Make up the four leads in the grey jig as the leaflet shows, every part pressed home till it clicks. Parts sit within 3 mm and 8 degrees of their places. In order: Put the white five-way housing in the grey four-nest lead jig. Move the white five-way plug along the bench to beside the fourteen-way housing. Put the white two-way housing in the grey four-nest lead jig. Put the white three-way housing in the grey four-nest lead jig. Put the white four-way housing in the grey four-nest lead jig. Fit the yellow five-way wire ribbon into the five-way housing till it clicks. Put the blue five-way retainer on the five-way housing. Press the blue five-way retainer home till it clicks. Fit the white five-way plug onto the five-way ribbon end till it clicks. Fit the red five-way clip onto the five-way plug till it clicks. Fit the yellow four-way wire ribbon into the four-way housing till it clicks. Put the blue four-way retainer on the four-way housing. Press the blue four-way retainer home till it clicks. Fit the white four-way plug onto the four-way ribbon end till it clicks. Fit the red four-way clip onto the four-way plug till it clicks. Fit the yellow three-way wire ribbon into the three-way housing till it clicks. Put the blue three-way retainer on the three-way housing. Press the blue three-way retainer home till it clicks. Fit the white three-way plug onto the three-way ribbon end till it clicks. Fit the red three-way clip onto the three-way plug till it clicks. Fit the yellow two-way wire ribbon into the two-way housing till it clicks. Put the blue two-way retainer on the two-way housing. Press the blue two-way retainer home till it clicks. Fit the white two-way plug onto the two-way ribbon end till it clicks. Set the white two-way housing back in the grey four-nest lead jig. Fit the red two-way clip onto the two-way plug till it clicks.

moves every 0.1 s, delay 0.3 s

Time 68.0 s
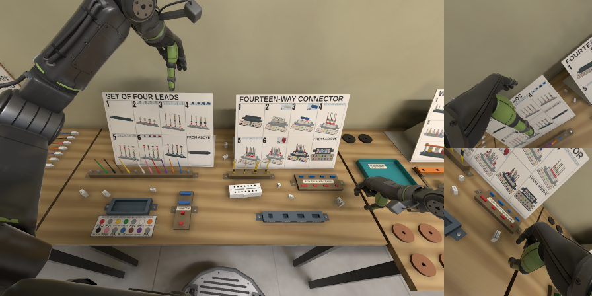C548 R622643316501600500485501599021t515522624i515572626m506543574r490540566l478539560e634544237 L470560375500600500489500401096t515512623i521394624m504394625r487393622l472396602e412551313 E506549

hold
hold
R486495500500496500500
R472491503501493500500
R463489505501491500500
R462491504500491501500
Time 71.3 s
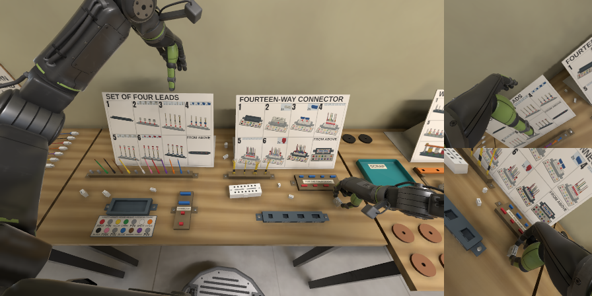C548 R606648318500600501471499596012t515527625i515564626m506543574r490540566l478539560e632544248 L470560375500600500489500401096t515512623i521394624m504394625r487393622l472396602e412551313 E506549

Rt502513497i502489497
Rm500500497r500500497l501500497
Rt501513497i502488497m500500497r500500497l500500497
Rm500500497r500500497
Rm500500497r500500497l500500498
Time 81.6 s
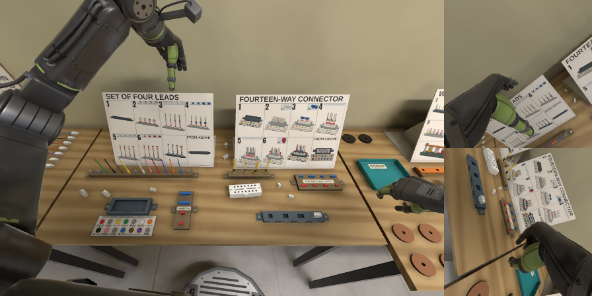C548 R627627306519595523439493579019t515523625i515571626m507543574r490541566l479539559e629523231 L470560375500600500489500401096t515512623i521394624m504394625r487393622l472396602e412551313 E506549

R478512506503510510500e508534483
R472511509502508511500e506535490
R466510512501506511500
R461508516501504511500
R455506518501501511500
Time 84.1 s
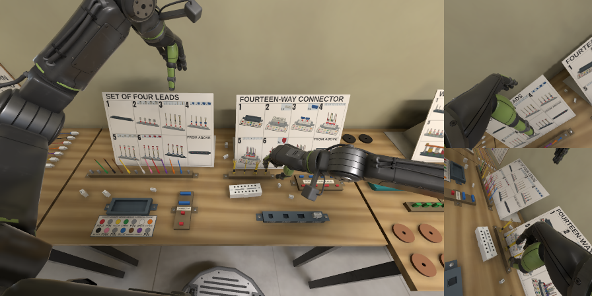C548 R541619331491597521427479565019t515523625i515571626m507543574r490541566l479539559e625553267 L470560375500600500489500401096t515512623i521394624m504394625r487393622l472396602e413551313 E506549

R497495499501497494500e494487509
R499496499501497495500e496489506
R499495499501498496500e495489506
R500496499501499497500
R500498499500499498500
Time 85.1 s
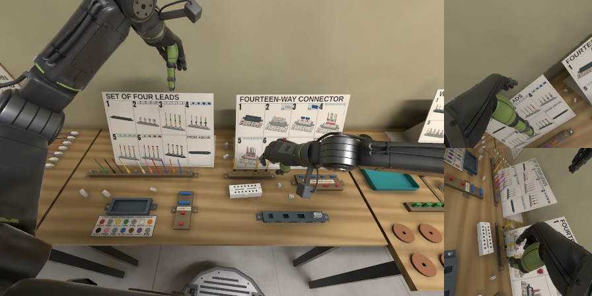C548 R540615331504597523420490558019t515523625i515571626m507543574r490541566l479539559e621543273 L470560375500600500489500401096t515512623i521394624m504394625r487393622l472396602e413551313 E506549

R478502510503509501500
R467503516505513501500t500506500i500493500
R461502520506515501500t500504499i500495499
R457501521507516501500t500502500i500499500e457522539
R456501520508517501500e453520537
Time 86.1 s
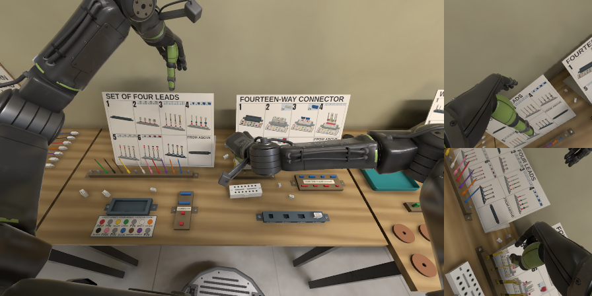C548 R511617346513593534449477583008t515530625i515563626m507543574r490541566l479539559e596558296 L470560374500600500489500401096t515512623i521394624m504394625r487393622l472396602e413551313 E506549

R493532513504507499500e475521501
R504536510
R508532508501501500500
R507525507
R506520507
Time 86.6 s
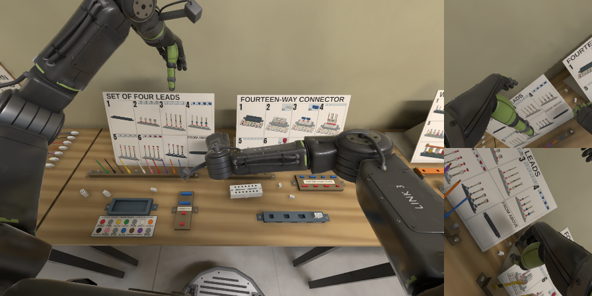C548 R499629357522590538468470590008t515530625i515563625m507543574r490541566l479539559e570570304 L470560374500600500489500401096t515512623i521394624m504394625r487393622l472396602e414551313 E506549

R505515507
R506512506
R504505503
R502501500
R501499499
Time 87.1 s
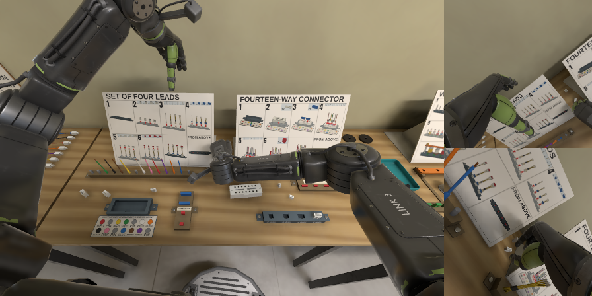C548 R501640361522590538468470590008t515530625i515563625m507543574r490541566l479539559e569576302 L470560374500600500489500401096t515512623i521394624m504394625r487393622l472396602e413551313 E506549

hold
hold
hold
hold
R502499499
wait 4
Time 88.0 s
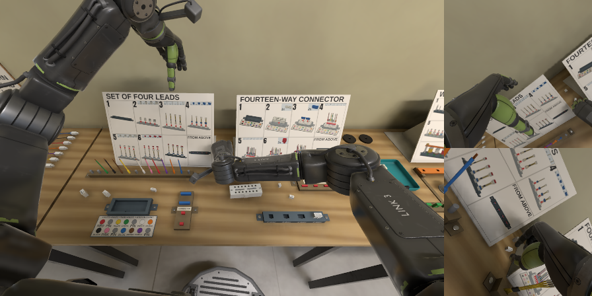C548 R502641362522590538468470590008t515530625i515563625m507543574r490541566l479539559e570577302 L470560374500600500489500401096t515512623i521394624m504394625r487393622l472396602e413551313 E506549

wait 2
R501500503502501498500
R502501506504502497500
R503502508504502497500e492500501
R504503508
R504503507500501500500
R505505506498501501500
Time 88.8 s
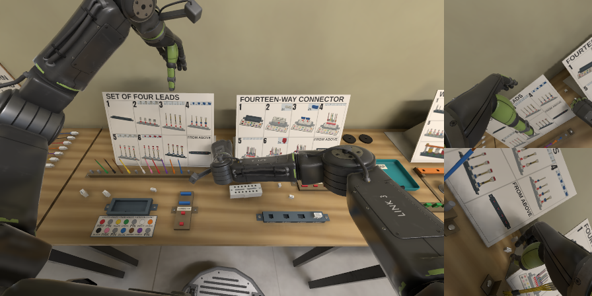C548 R502642364525588540469468589008t515530625i515563625m507543574r490541566l479539559e568578302 L470560374500600500489500401096t515512623i521394624m504394625r487393622l472396602e413551313 E506549

R506505507496501501500
R505505507494500502500
R504505507492500502500
R503506507491499501500
R502505506490499501500
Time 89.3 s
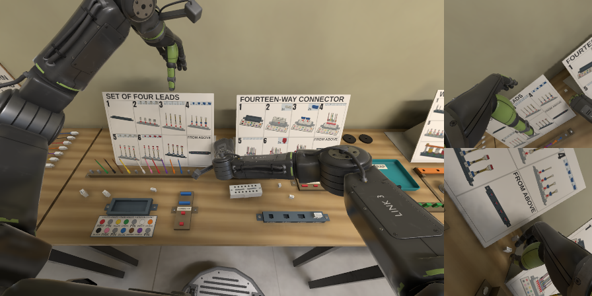C548 R505645368525590535470472591008t515530625i515563625m507543574r490541566l479539559e567578302 L470560374500600500489500401096t515512623i521394624m504394625r487393622l472396602e413551313 E506549

R501504505490499500500
R501505504490498499500
R500505503490498499500e488495503
R500504502491498500500
R500502502493499500500
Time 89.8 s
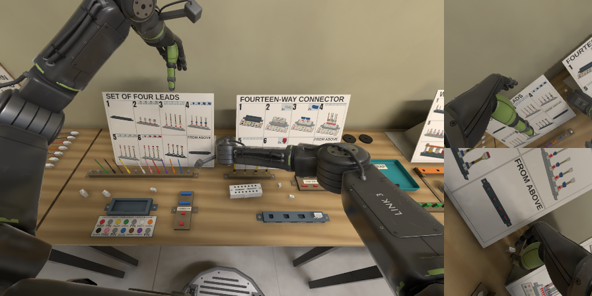C548 R505649371525595520469488594008t515530625i515563625m507543574r490541566l479539559e565577303 L470560374500600500489500401096t515512623i521394624m504394625r487393622l472396602e413551313 E506549

R500500500496499500500
hold
hold
hold
Rt499506500i500495500
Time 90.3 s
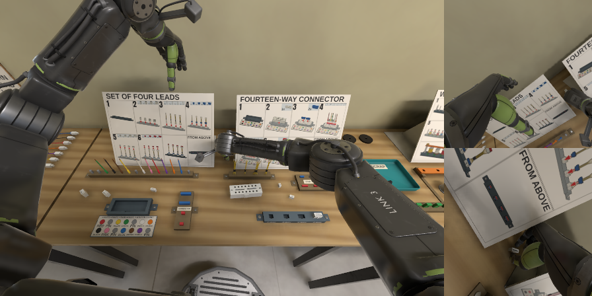C549 R503651372525596509464500593008t515530625i515563625m507543574r490541566l479539559e560575304 L468560373500600500491500400096t515512623i521394624m504394625r487393622l472396602e412551311 E506549

R501499499
Rt500506500i501494500
Rt500506500i501494500
Rt500506500i500494500
Rt500504499i500497499
Rt501508497i501493497m500500498r500500497l500500498
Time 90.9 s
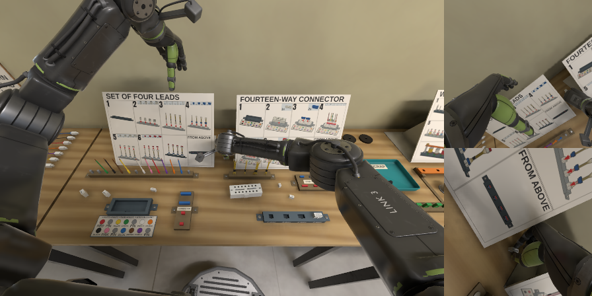C549 R505651372525596509466500594000t515536625i516558626m507543574r490541566l479539559e561575304 L470560374500600500489500401096t515512623i521394624m504394625r487393622l472396602e413551313 E506549

Rt502509496i502491496m500500497
Rt501510496i502489496m500500497r500500497l501500497
Rt501510497m500500497r500500497
Rm500500497r500500497l501500498
Rm500500497r500500497l500500498
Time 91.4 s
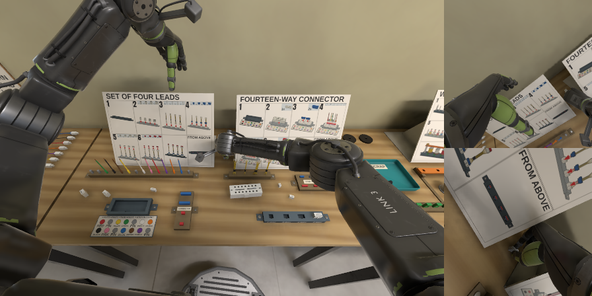C548 R505651372525596509466500594000t515538624i516556626m507543572r490540564l479539557e561575304 L470560374500600500489500401096t515512623i521394624m504394625r487393622l472396602e413551313 E506549

hold
R502498498503501500500m500500497r500500497l500500498
R502495497507502501500
R502493494511502501500t501509497m500500497r500501498l500501498
R502492492514502501500i501490497
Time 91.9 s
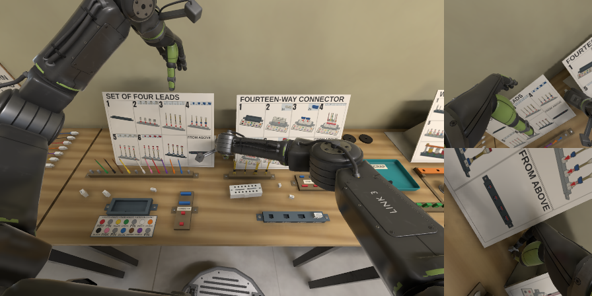C548 R505651372525596510467499594000t515538625i516556626m507544568r490540560l479540554e561575304 L470560374500600500489500401096t515512623i521394624m504394625r487393622l472396602e413551313 E506549

R501491491514502500500m500501498l500501499
R499490490513501500500r499501499
R497489489512501499500
R496489487511500498500e497500501
R493487485508499498500
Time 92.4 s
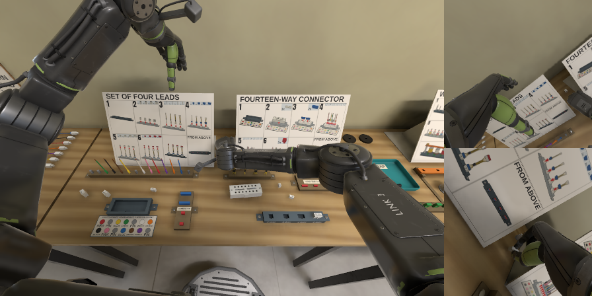C548 R505646369525592532470476592000t515538625i516556626m507544564r490541558l479541552e567577302 L470560374500600500489500401096t515512623i521394624m504394625r487393622l472396602e413551313 E506549

R492484484504500498500
R492479482
R493471481
R495463481e504481505
R495457481e503479505
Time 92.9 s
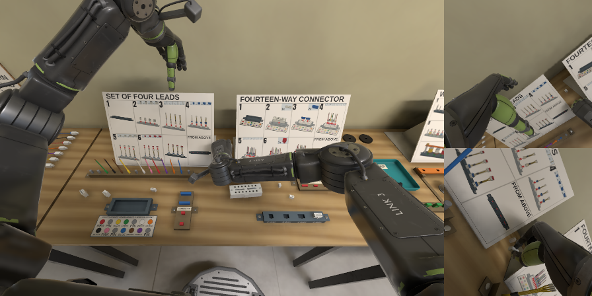C548 R501638362527586542469466589000t515538625i516556626m507545564r490542557l478541552e567575303 L470560374500600500489500401096t515512623i521394624m504394625r487393622l472396602e413551313 E506549

R499467475497502500500e503485503
R507490464494505501500e505497500
R514510457493507501500e507509497
R517520455492507501500e508518494
R518522454492507502500e509521492
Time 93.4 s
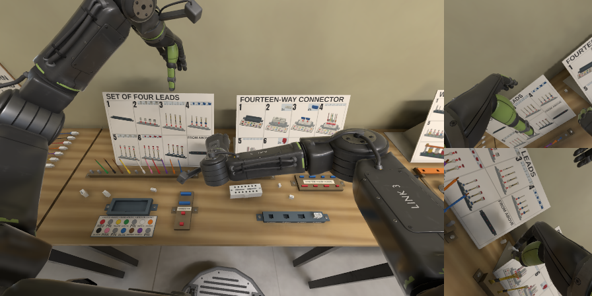C548 R500623351528588540471468590000t515538625i516556626m507545564r490542557l478541552e569568305 L470560374500600500489500401096t515512623i521394624m504394625r487393622l472396602e413551313 E506549

R518522454492507502500e509520492
R518522454492507502500e508520491
R518521453492508502500e508522489
R517521456493507502500e508522488
R515523462493506502500e507521488
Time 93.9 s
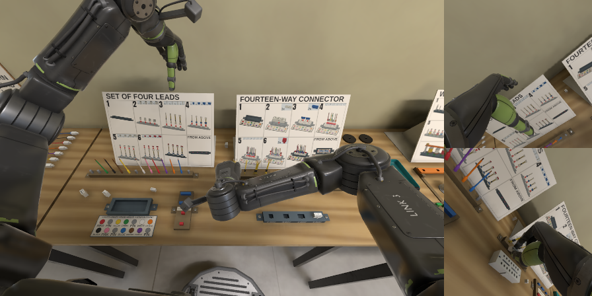C548 R509634324528594522486482597000t515538625i516556626m507545564r490542557l478541552e575578301 L470560374500600500489500401096t515512623i521394624m504394625r487393622l472396602e413551313 E506549

R510523474495505501500
R505521488497503501500
R502515497
R501506499
hold
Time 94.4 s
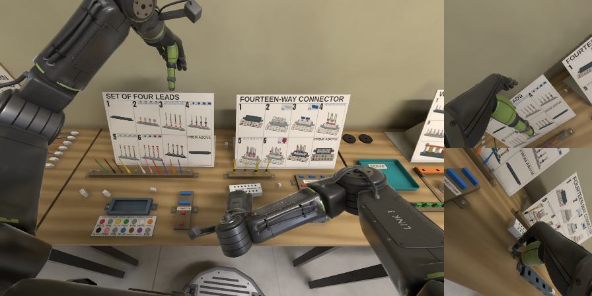C548 R515647307526596509496492600000t515538625i516556626m507545564r490542557l478541552e578589295 L470560375500600500489500401096t515512623i521394624m504394625r487393622l472396602e413551313 E506549

hold
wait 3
R499502500500499500500
R498504500500498500500t500508498r500501500
R499505500500498501500
R500505500500498501500
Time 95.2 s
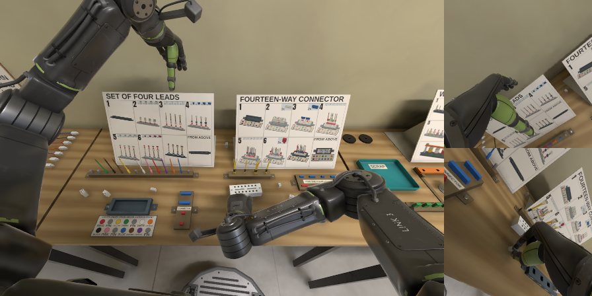C548 R515649307526596509496492600000t515538625i516556626m507545564r490542557l478541552e578590294 L470560375500600500489500401096t515512623i521394624m504394625r487393622l472396602e413551313 E506549

R501503499
hold
hold
hold
Rt501505499i501495499
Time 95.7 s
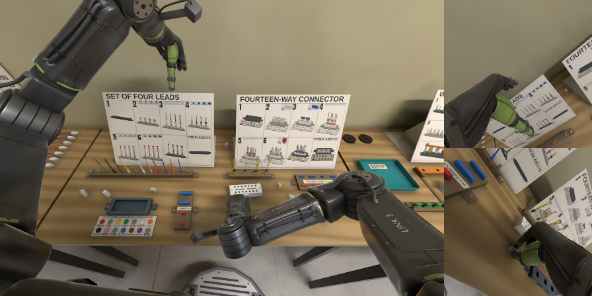C548 R514651307525596509493492599000t515538625i516556626m507545564r490542557l478541552e578590294 L470560375500600500489500401096t515512623i521394624m504394625r487393622l472396602e413551313 E506549

Rt500499500i500499500
Rt500498500i500502500
Rt500496500i500504500
Rt500492499i499508499m500500502r500500502l500500502
Rt500494499m500498504r500499504l500500503
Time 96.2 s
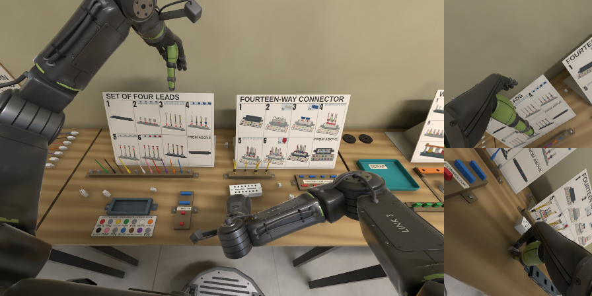C548 R515651307525596509493492599000t515537625i516557626m507545564r490542557l478541552e578590294 L470560375500600500489500401096t515512623i521394624m504394625r487393622l472396602e413551313 E506549

Ri499503500m500497505l500499503
Rt501500500m500498505r500501503l501498503
Ri500499500r500500502l501498503
Rr500500502l501499503
Rm500500502r500500502
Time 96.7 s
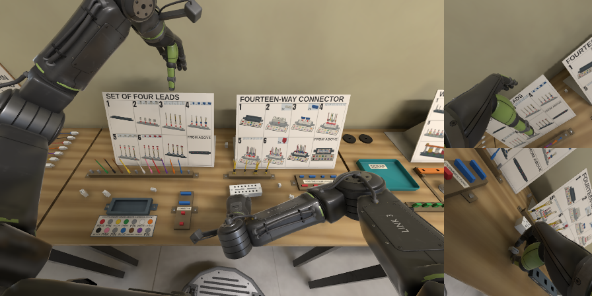C548 R515651307525596509493492599008t514530624i515565626m507542568r490542561l478540555e578590294 L470560375500600500489500401096t515512623i521394624m504394625r487393622l472396602e413551313 E506549

Rr500500502l500500502
hold
R501494499t500497500i500502500m499501501r500499501
R501486499
R509481503501501500500m500501501r500499501e508488504
R525483508503502500500m500501501e523483501
R538486513504502500500m500501501r500499501e536480495
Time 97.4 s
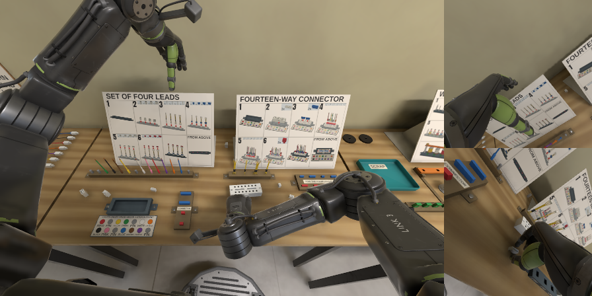C548 R515650307525596509493492599008t515530624i515564626m507542572r490542565l479539559e578590294 L470560375500600500489500401096t515512623i521394624m504394625r487393622l472396602e413551313 E506549

R545487516505501500500m500501501e542477490
R547486518504501500500
R546485518504502500500
R545482519504502499500
R544480519503502499500e538473477
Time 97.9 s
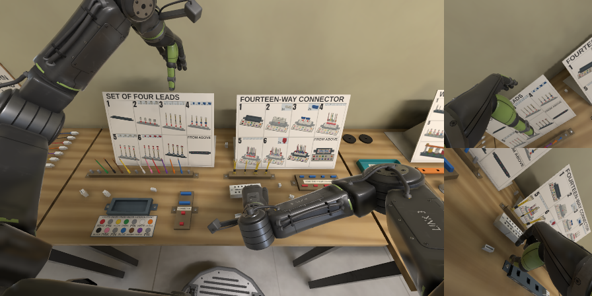C548 R532641314526595515495486599012t515528624i515566626m506543574r490540566l479539559e597578291 L470560375500600500489500401096t515512623i521394624m504394625r487393622l472396602e413551313 E506549

R543479519503502500500e536471475
R543478519503502500500e533473472
R543477518503502500500e528477470
R542476518503502500500e525479469
R540476517502502500500e521482470
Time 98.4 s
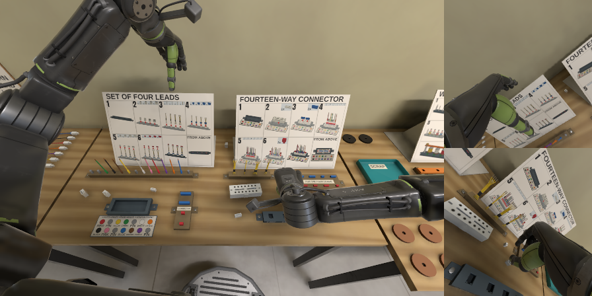C548 R556632325527594520499480598012t515528624i515566626m506544574r490540566l479539559e617564277 L470560375500600500489500401096t515512623i521394624m504394625r487393622l472396602e413551313 E506549

R537476516502502500500e517483473
R531481512
R522486507501501500500
R513491503
R505496501
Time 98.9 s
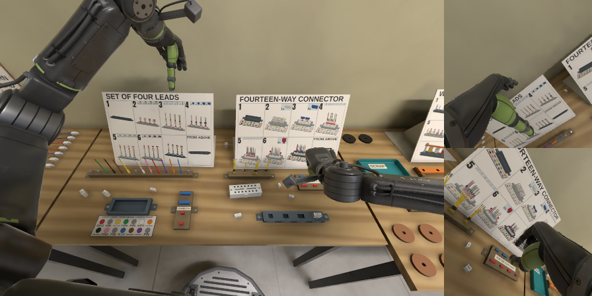C548 R576620334528593523502476597012t515528624i515566626m506544574r490540566l479539559e627555264 L470560375500600500489500401096t515512623i521394624m504394625r487393622l472396602e412551313 E506549

hold
hold
R499499499
hold
hold
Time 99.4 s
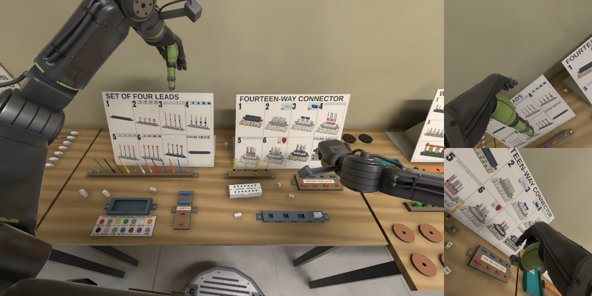C548 R583616337528593523503475597012t515528624i515566626m506544574r490540566l479539559e629553258 L470560375500600500489500401096t515512623i521394624m504394625r487393622l472396602e412551313 E506549

R498499499
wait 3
B499503504
B495512516
B489524532
B482536547
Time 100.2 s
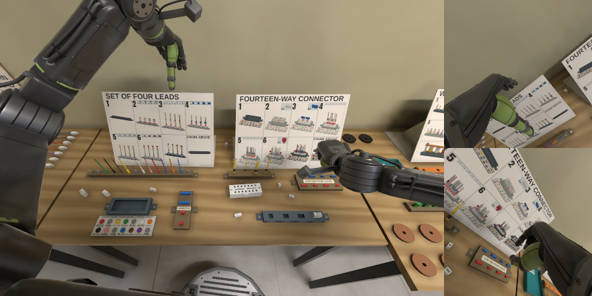C548 R582616337528593523503475597012t515528624i515566626m506544574r490540566l479539559e629553259 L469560375500600500489500401096t515512623i521394624m504394625r487393622l472396602e413551313 E506549

B478545558
B475551565
B474552568
B475549565
B478544558
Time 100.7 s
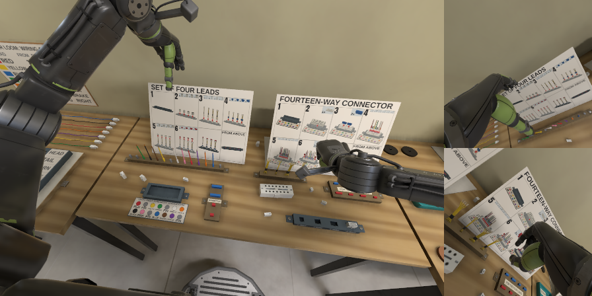C549 R569618340527593524499475597012t515528624i515566626m506544574r490540566l479539559e623555262 L455562373500600500493500400096t515512623i521394624m504394625r487393622l472396602e405554311 E506549

B482536547
B488524533
B495512516
hold
hold
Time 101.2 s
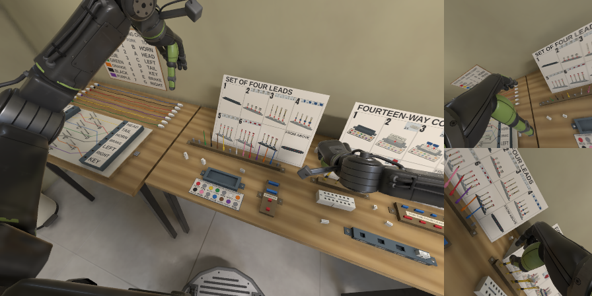C550 R574618337528593524499475597012t515528624i515566626m506544574r490540566l479539559e625555261 L459562370501600501493501400096t515512623i521394624m504394625r487393622l472396602e407553307 E506549

hold
hold
hold
hold
hold
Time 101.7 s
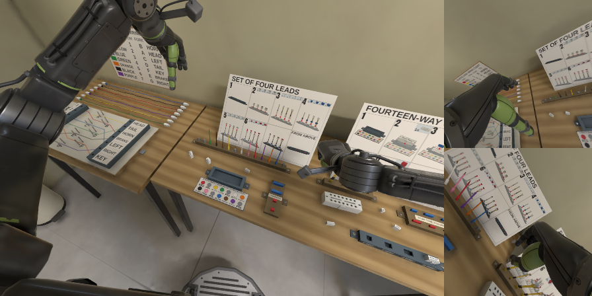C550 R578619336527593523501476597012t515528624i515566626m506544574r490540566l479539559e625555259 L465562372500600500491500400096t515512623i521394624m504394625r487393622l472396602e408553309 E506549

hold
hold
R507499508502501500500
R515497519505503499500
R522496528507504499500
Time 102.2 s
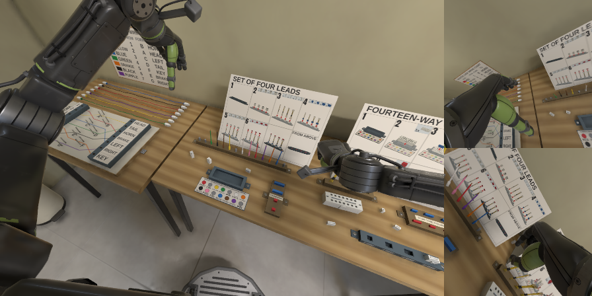C549 R581619337528593523501475597012t515528624i515566626m506544574r490540566l479539559e629555259 L468562373500600500490500400096t515512623i521394624m504394625r487393622l472396602e412553311 E506549

R526495533508504499500
R527499534509504498500
R524506530509504498500e494505512
R514518519508501498500
R505526509507498498500
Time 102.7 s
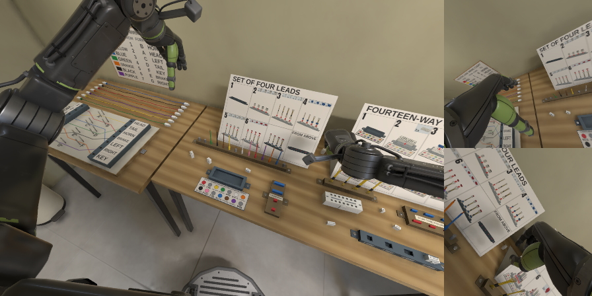C549 R592617351531590531507465593012t515528624i515566626m506544574r490540566l479539559e628557260 L467562373500600500490500400096t515512623i521394624m504394625r487393622l472396602e411553310 E506549

R501526503505498498500
R501520501504498498500
R501516501503498498500
R501514502502498498500
R500508501
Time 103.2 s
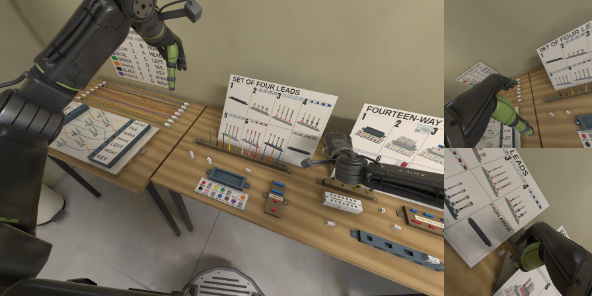C549 R597629359534585542506454589012t515528624i515566626m506544574r490540566l479539559e625563264 L467562373500600500490500400096t515512623i521394624m504394625r487393622l472396602e411553310 E506549

R499502499501500500500
hold
hold
hold
hold
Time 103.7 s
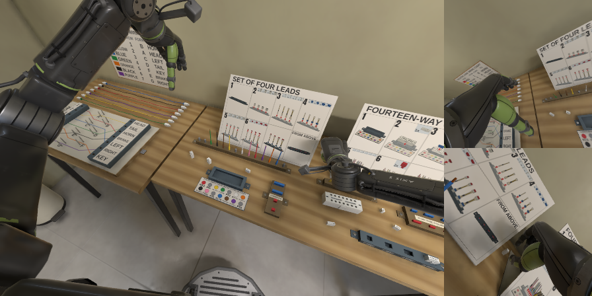C549 R598634360534583545503452587012t515528624i515566626m506544574r490540566l479539559e624567265 L467562373500600500490500400096t515512623i521394624m504394625r487393622l472396602e411553310 E506549

hold
R502505501500500498500
R505511502499500497500
R507514503498500497500
R508512503497501498500e494502510
R509510503496503498500
R509507505495503498500
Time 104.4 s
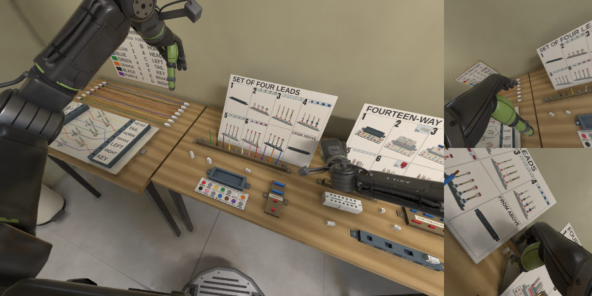C549 R599636361536582544502452588012t515528624i515566626m506544574r490540566l479539559e624568266 L467562373500600500490500400096t515512623i521394624m504394625r487393622l472396602e411553310 E506549

R508506505495503498500
R507504505495503499500
R507503505494504499500
R508503506493504500500
R507503507493504500500
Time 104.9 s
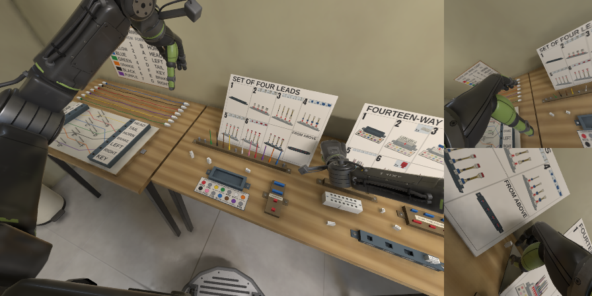C549 R604642363541584536504459591012t515528624i515566626m506544574r490540566l479539559e621568270 L467562373500600500490500400096t515512623i521394624m504394625r487393622l472396602e411553310 E506549

R507501508493504500500
R506500509492504500500
R507500509492504501500
R506499509492504501500
R505499510492504502500
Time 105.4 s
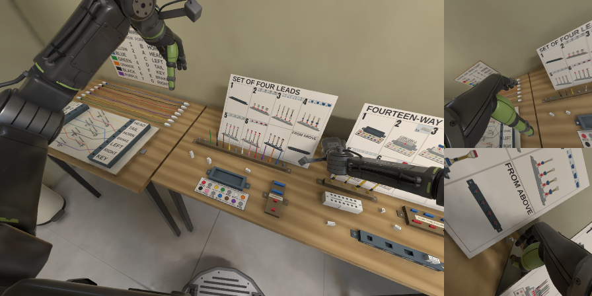C549 R608645367543587522511471595012t515528624i515566626m506544574r490540566l479539559e617567276 L467562373500600500490500400096t515512623i521394624m504394625r487393622l472396602e411553310 E506549

R505499510492504502500
R505499511492504503500e483496518
R504499511493505504500
R503500511494505505500
R501502509496505506500
